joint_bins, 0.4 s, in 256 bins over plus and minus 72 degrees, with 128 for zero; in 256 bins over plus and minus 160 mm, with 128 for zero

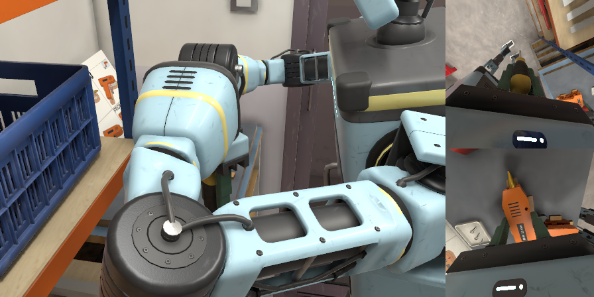R joints 57 59 -50 97 -111 94 122, 445 -395 932, -1 0 -100, -100 3 1, 46. L joints 108 40 -75 131 -70 101 139, 288 146 1154, -4 1 -100, 72 -70 -3, 29. Torso joints 508. Base. Camera 185 719 1571, 14 -86 -49, -99 -16 0

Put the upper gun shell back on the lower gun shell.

127 128 128 127 127 127 129 94 128 128 128 128 128 128 128 0 128 128 128 128
